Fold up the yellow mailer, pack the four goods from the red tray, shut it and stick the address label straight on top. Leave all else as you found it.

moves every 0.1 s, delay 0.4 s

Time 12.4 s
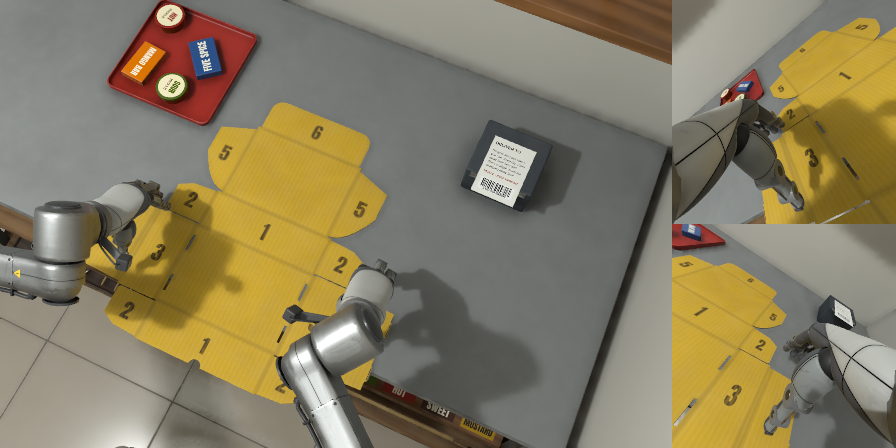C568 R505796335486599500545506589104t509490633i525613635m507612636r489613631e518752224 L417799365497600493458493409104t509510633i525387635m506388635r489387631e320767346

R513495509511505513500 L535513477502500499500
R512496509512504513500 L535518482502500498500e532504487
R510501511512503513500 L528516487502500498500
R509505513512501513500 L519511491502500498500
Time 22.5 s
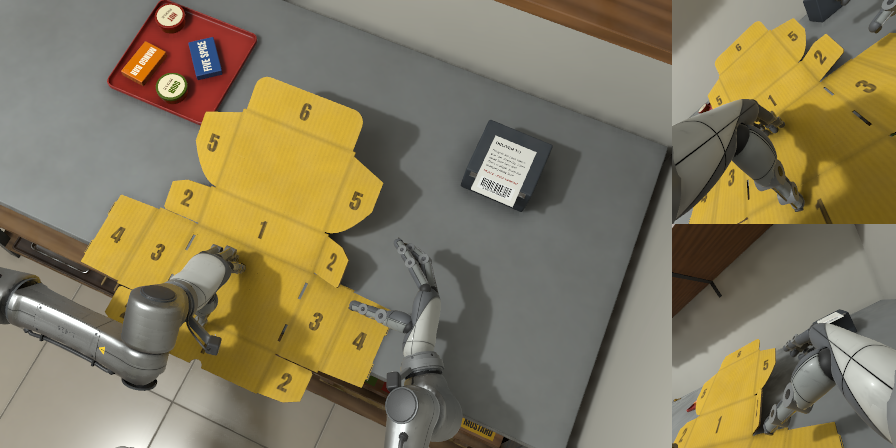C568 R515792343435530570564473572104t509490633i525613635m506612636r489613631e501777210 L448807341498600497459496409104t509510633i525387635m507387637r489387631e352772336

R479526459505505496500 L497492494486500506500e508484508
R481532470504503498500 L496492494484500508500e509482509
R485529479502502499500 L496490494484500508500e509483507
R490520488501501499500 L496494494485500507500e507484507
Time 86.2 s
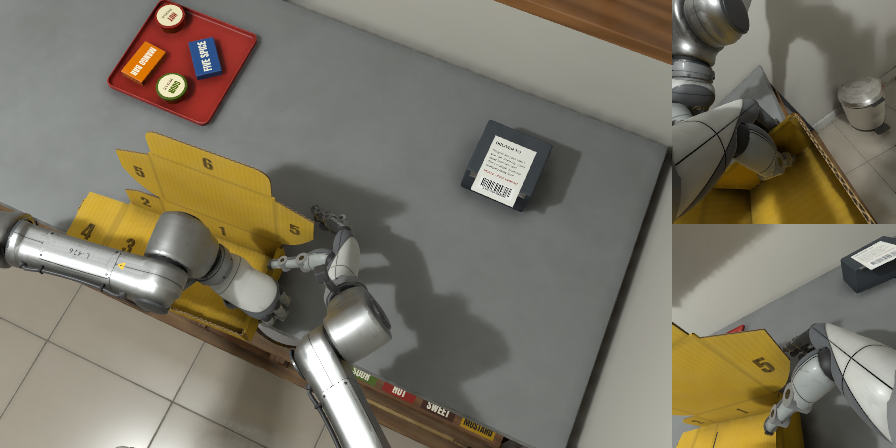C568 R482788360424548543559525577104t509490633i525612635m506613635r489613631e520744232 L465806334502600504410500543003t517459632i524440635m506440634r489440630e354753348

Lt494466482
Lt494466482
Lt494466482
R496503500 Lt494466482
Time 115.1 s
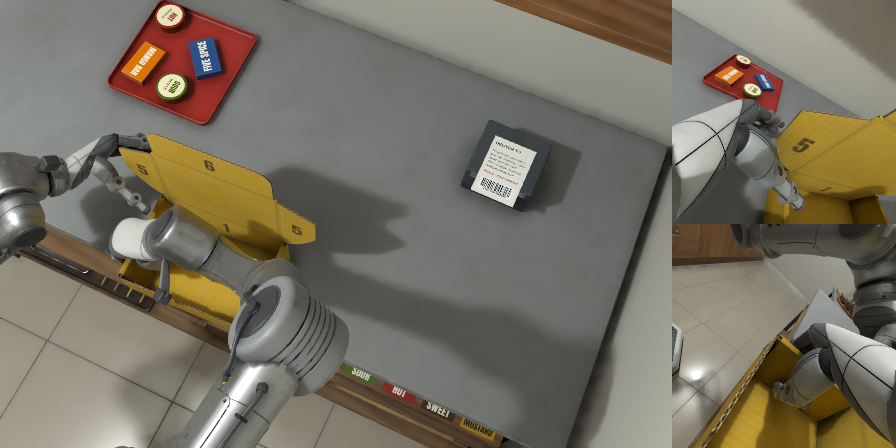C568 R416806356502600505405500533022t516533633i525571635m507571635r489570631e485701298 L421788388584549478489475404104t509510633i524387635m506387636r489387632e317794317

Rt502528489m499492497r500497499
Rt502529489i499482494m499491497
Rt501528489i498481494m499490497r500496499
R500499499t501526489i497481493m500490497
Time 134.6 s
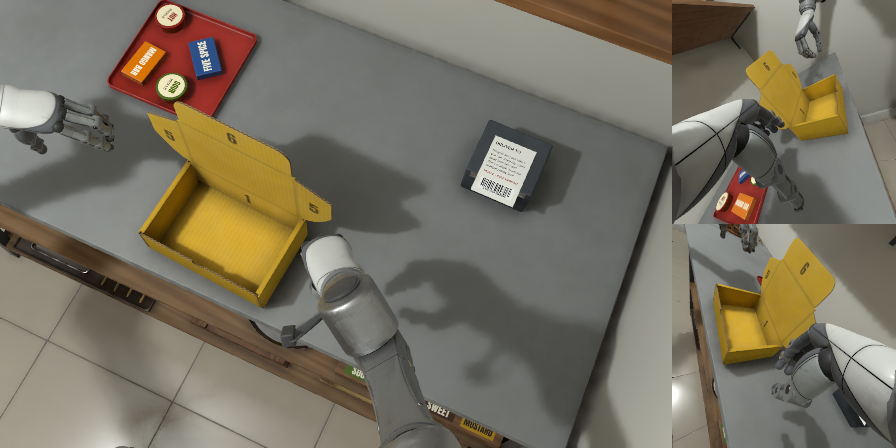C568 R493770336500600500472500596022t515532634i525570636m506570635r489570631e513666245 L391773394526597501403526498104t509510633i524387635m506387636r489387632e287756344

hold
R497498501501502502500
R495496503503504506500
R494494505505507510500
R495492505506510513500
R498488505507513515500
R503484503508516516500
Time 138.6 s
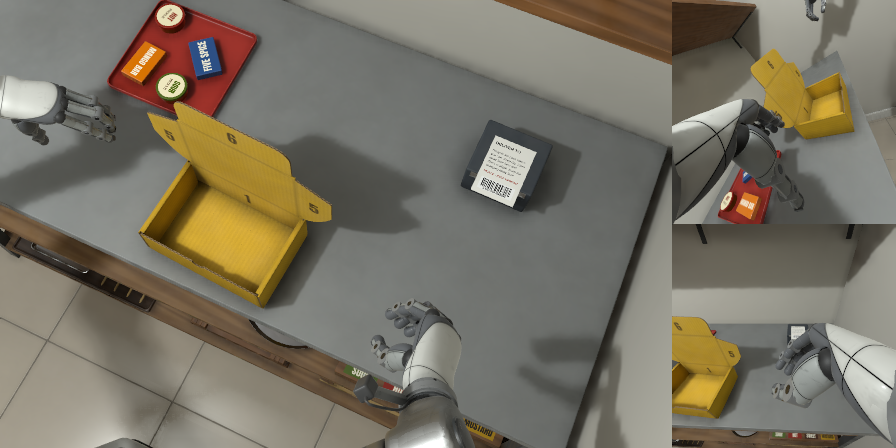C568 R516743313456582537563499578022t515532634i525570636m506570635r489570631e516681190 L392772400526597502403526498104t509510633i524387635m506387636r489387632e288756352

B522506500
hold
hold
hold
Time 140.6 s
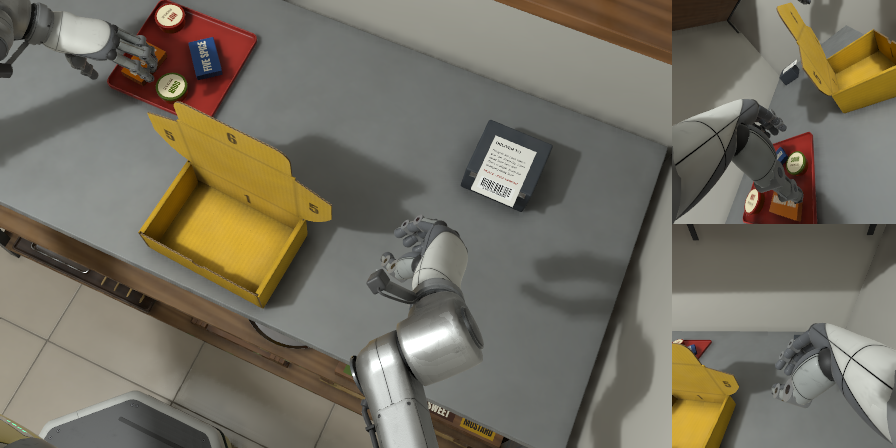C568 R519743340456582536563500578022t515532634i525570636m506570635r489570631e519681215 L406780434521597509402520506088t510502634i525398636m506395635r489395632e304756381

Lt500501500i500499500m500501500r500501500
L499499499t500497500i500501500m500502500r500501500
Lt500503500i500499500m501500500
hold
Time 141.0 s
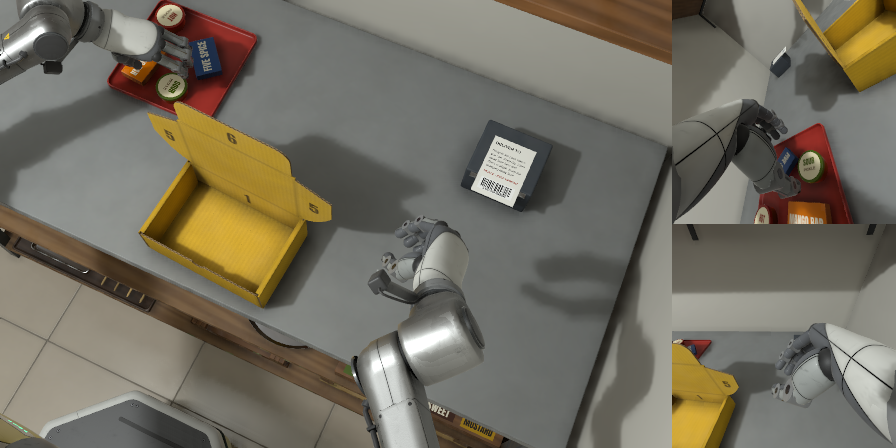C568 R519743340456582536563500578022t515532634i525570636m506570635r489570631e519681215 L420788442516597521402513515073t511494634i525405636m506405636r489404632e319756385

hold
L498499500
Lm499500500
L498499500
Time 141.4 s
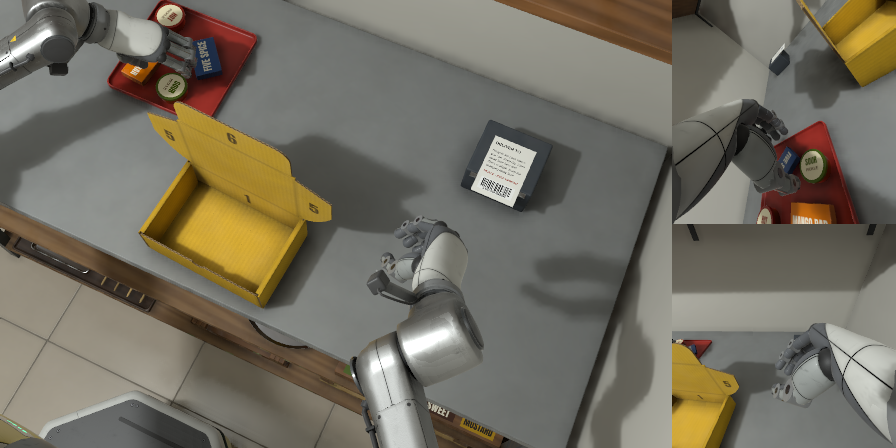C568 R519743340456582536563500578022t515532634i525570636m506570635r489570631e519681215 L420788442515596522402512515068t512491634i525406636m507406636r489405632e320756385

hold
hold
L498509499
L498518499
L498524499
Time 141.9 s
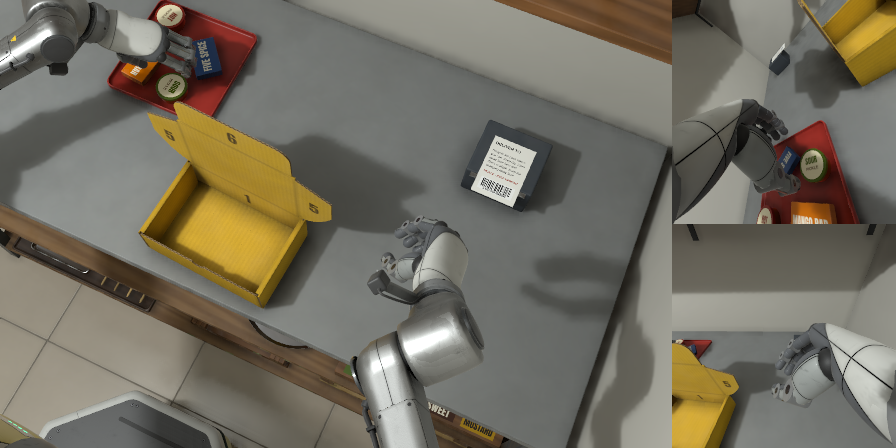C568 R519743340456582536563500578022t515532634i525570636m506570635r489570631e519681215 L420788442515596522402512515069t512492634i525406636m506406636r489405632e320756385

L498525498500501500500
L498522499
L498518499
L498516499
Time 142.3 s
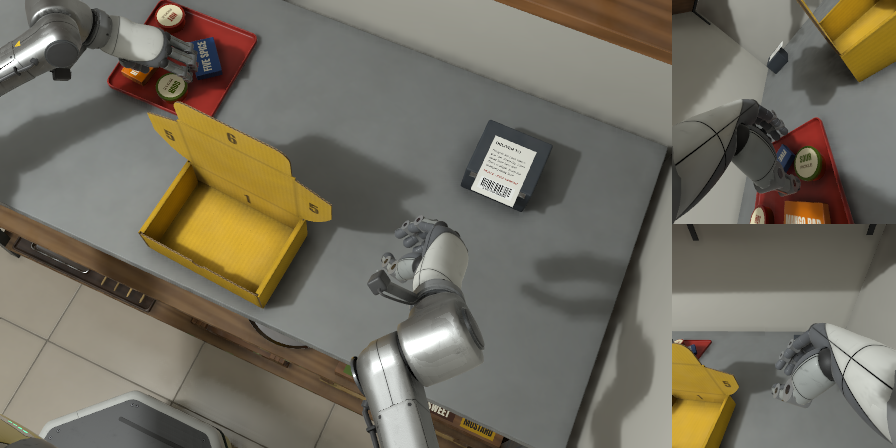C568 R519743340456582536563500578022t515532634i525570636m506570635r489570631e519681215 L420794442515596522402512515069t512492634i525406636m506406636r489405632e320757384

L499514499
L499507499
L499502500
hold
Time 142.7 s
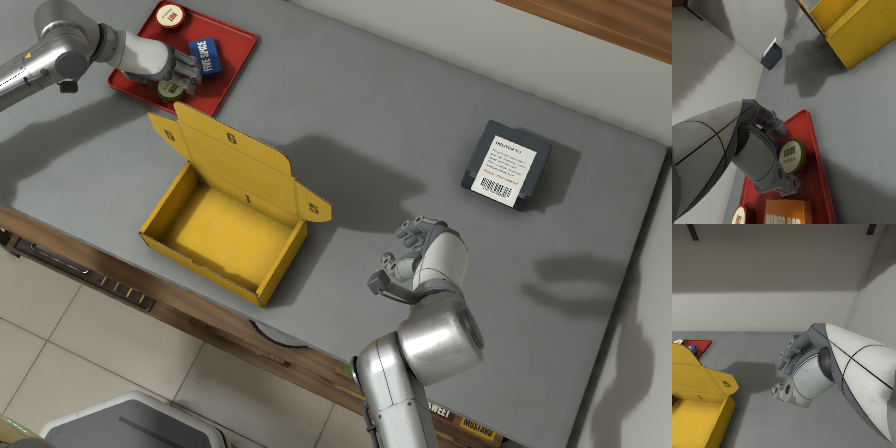C568 R519743340456582536563500578022t515532634i525570636m506570635r489570631e519681215 L420803442515596522402512516069t512492634i525406636m506406636r489405632e321761382

hold
Lm500502500r500501500
Lt501497500i500504500m500505500r500505500
hold
Lt501496500m500505500r500505500
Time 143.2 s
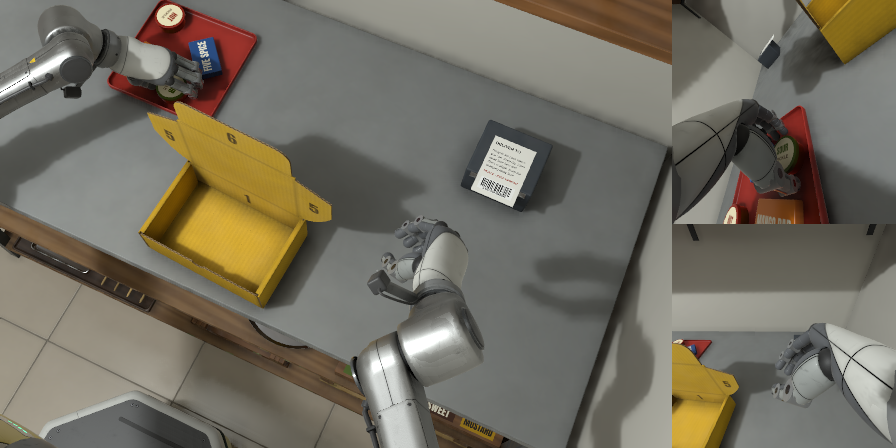C568 R519743340456582536563500578022t515532634i525570636m506570635r489570631e519681215 L420806442515596522402512516069t512492634i525406636m506406636r489405632e322763381

Lt501496500i500504500m500505500r500505500
Lt501496500i500504500m500505500r500505500
Lt501496500i500505500m500505500r500505500
Lt501496500i500505500m500505500r500505500
Lt500501500i500505500m500501500r500505500
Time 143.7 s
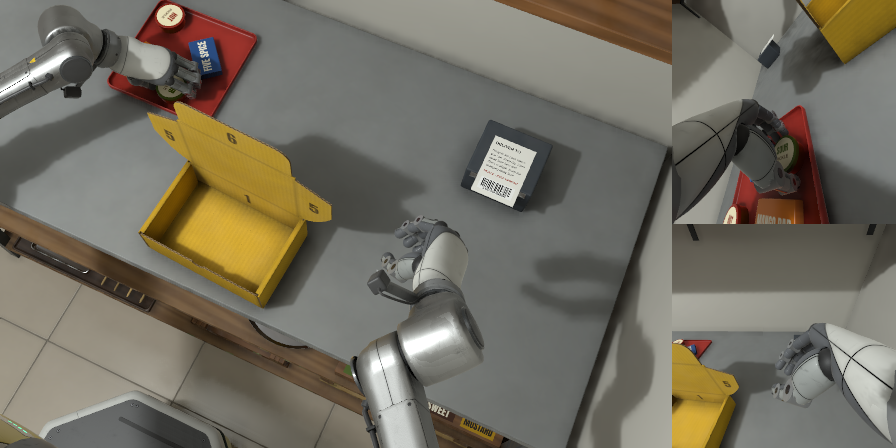C568 R519743340456582536563500578022t515532634i525570636m506570635r489570631e519681215 L420806442515596522402512516062t512489634i525410636m506412636r489411632e322763381

Lt500501500i500506500r500505500
Li500506500r500505500
L498499499t500497500i500501500m500501500
Lt501491499i500502499m500503499
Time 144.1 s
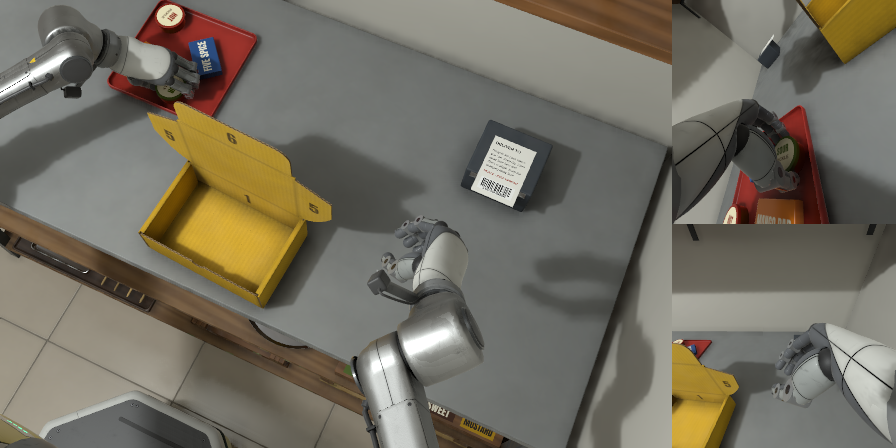C568 R519743340456582536563500578022t515532634i525570636m506570635r489570631e519681215 L420806442515596522402512516054t513486634i525416636m506416636r489417632e322763381

Lt501488499i499503499
Lt501490499i499505499
Lt500491499i499506499m500505499r500502500
Lt500491499
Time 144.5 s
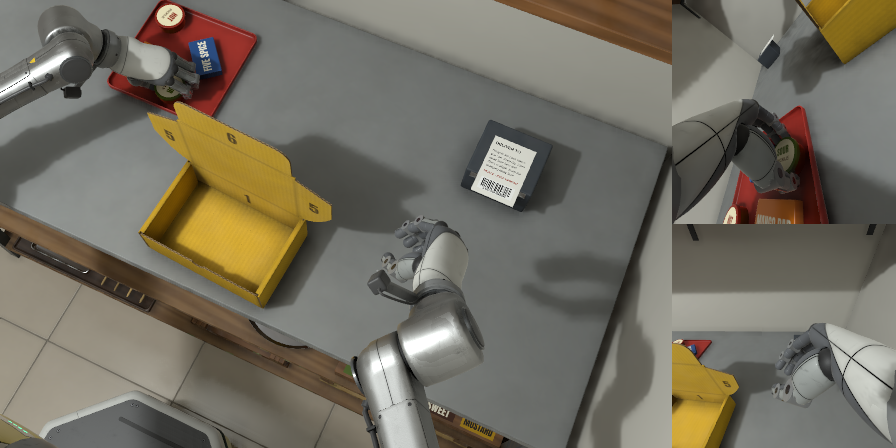C568 R519743340456582536563500578022t515532634i525570636m506570635r489570631e519681215 L420806442515596522402512516053t512488634i525419636m506417636r489423632e322763381

Lt500492499
Lt500491499
L499497499t500491499
L499487499t500491499
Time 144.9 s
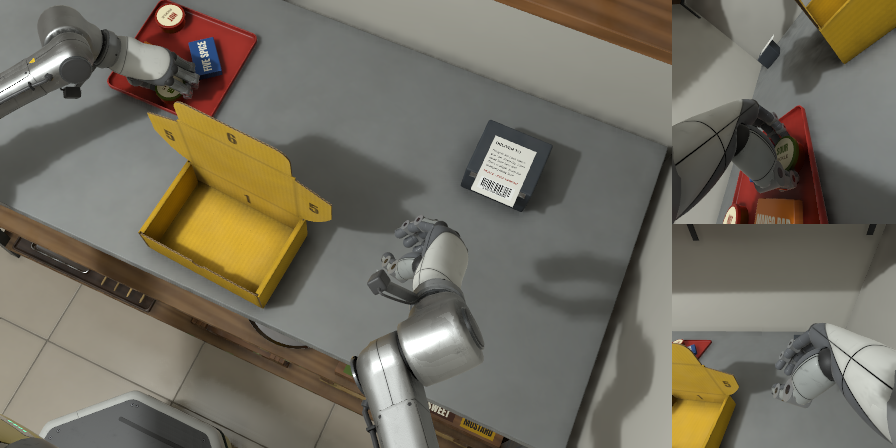C568 R519743340456582536563500578022t515532634i525570636m506570635r489570631e519681215 L420806442515596522402512516050t513485634i525419635m506417635r489424632e322763381

L499474500t500491499
L499460500t500491499
L499450499t500491499
L496447495499501500500t500491499
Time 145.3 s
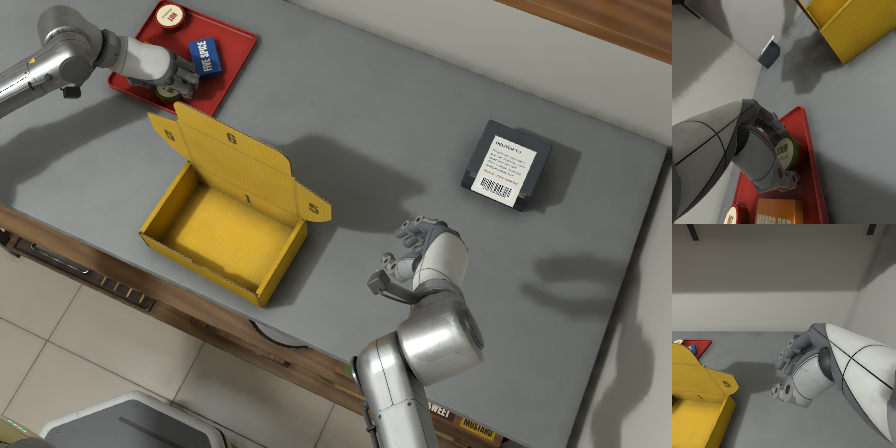C568 R519743340456582536563500578022t515532634i525570636m506570635r489570631e519681215 L420806442515596522402512516050t513485634i525419635m506418635r489425632e322763381

L493451488t500491499
L486468474498504502500t500491499
L479485460497507504500t500491499
L474495453496508504500t499491499
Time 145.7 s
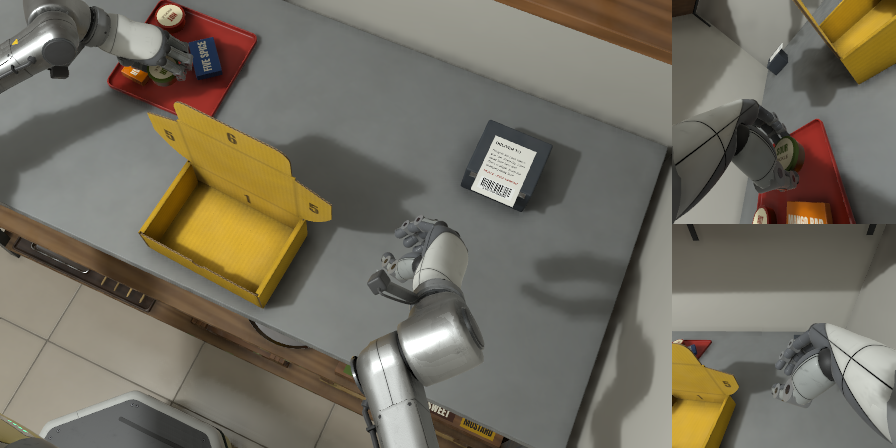C568 R519743340456582536563500578022t515532634i525570636m506570635r489570631e519681215 L420788442515596522402512516050t513485634i525419635m506418635r489425632e320757384

L473499452495508504500t499491499
L474501452495508505500t499491499
L475501452496508505500t499491499
L475501451496508505500t499491499
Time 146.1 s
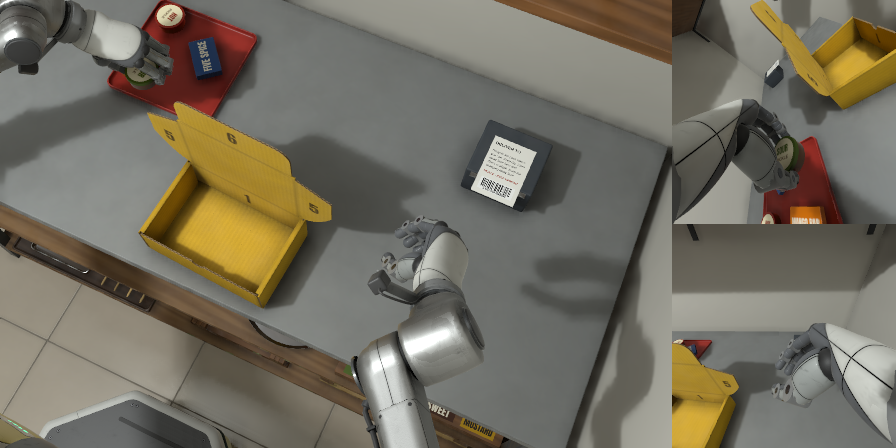C568 R519743340455582536563500578022t515532634i525570636m506570635r489570631e519681215 L414776429513597519403509522050t513485634i525419635m506418635r489425632e312752385

L478501451495508504500t499491499
L490502451496508503500t499491499
L506504453497507502500t499491499
L526505462499505500500t499491499
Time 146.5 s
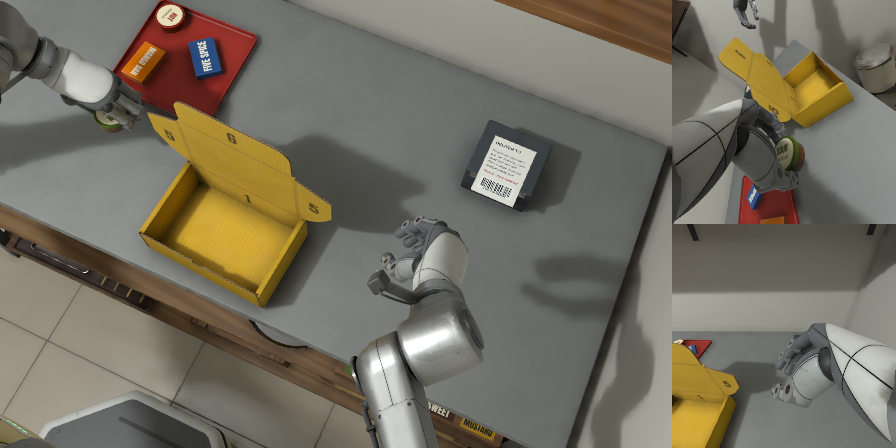C568 R519743340455582536563500578022t515532634i525570636m506570635r489570631e519681215 L403776408509599513406504533050t513485634i525419635m506418635r489425632e300753382

L542505473500503498500t499491499i500505499
L549505480501502496500t499491499
L550505483502502495500t499491499
L549505484502501495500t499491500
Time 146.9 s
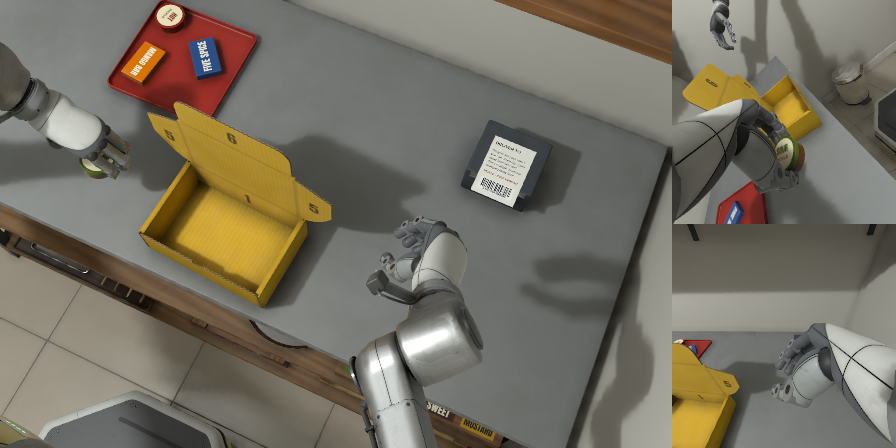C568 R519743340456582536563500578022t515532634i525570636m506570635r489570631e519681215 L402777388506599508409502542050t513485634i525419635m506418635r489425632e295755379

L549505485502501495500t499491500
L550505484502501495500t499491500i500505500
L550505484502501495500t499491499e546511492
L550505485503501495500t499491499e544511489
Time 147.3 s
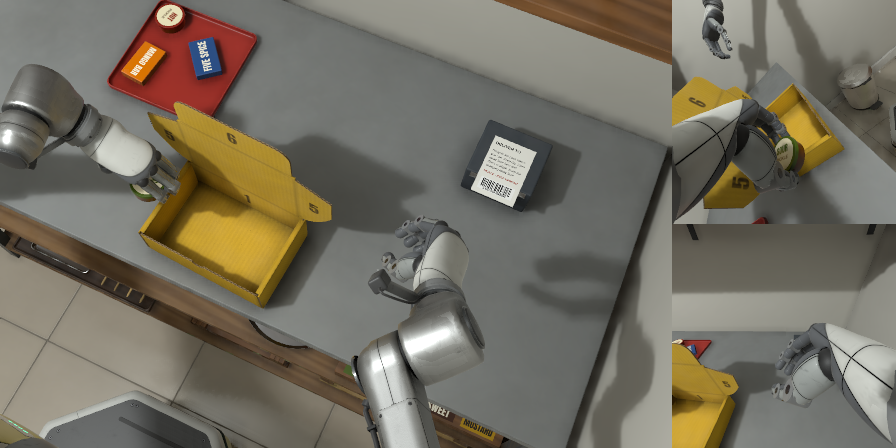C568 R519743340456582536563500578022t515532634i525570636m506570635r489570631e519681215 L424780380511599510411505545050t513485634i525420635m506418635r489425632e313760381

L548504486503501495500t499491499
L539503488502501495500t499491499
L528503490t499491499
L513501495501500498500t499491499
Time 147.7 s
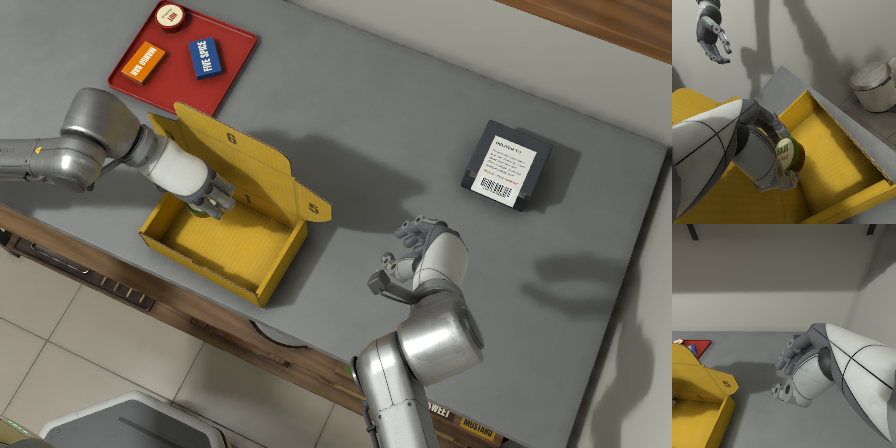C568 R519743340456582536563500578022t515532634i525570636m506570635r489570631e519681215 L446783373517598512412509547050t513485634i525420636m506418635r489425632e332764380

Lt499491499
L499499500t499491499i499505499
L499500500500500499500t499491499
Lt499491499
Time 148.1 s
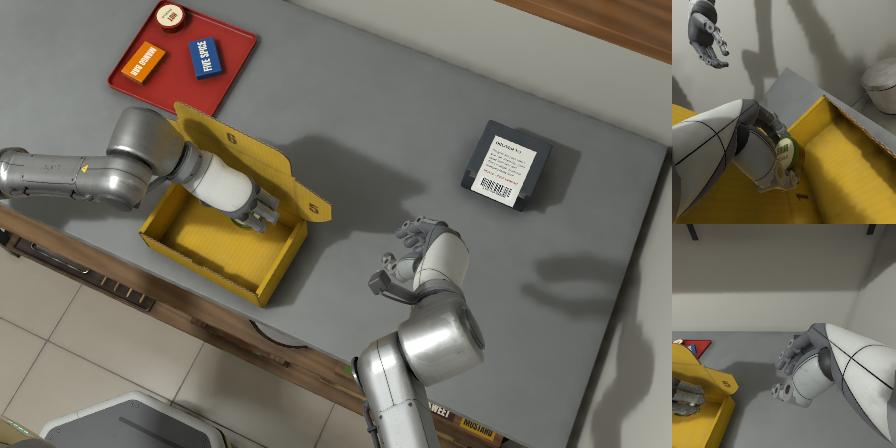C568 R519743340456582536563500578022t515532634i525570636m506570635r489570631e519681215 L462784369521597514413512548050t513485634i526420636m506418635r489425632e347766376

L498500499t499491499
L498508499t499491499
L499519500t499491499
L499529500t499491499
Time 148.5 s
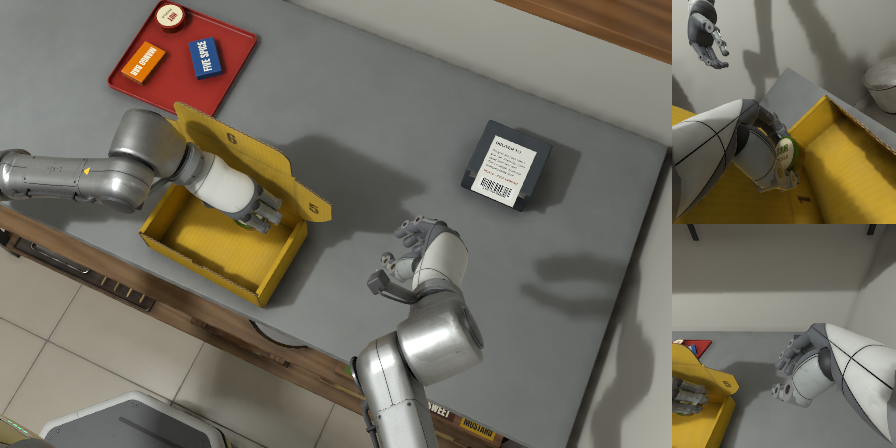C568 R519743340456582536563500578022t515532634i525570636m506570635r489570631e519681215 L462784369522596515413512548050t513485634i525420635m506418635r489425632e348766376

L499534500t499490499
L498533499t499490499
L498527499t499491499
L498519499t498491499
